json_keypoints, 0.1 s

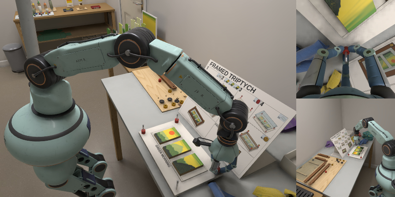R 437 -473 833, 0 0 -100, 94 34 0, 13, tips 0 -13 146, 13 8 146, -13 8 146. Base. Camera 23 -776 1478, 34 73 -59, 91 -42 -1
{"arm": {"points": [436.7, -473.0, 953.0, 421.5, -478.7, 833.0, 452.1, -467.7, 833.0], "thumb": [0.0, -12.7, 146.3], "index": [12.8, 8.4, 145.8], "middle": [-12.8, 7.7, 146.4]}, "base": [0.0, 0.0, 0.000]}

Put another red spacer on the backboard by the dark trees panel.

{"arm": {"points": [436.9, -472.4, 953.0, 421.4, -478.1, 833.0, 452.5, -466.9, 833.0], "thumb": [0.0, -13.9, 146.3], "index": [13.9, 9.3, 145.8], "middle": [-13.8, 8.7, 146.4]}, "base": [-0.1, 0.1, 0.000]}
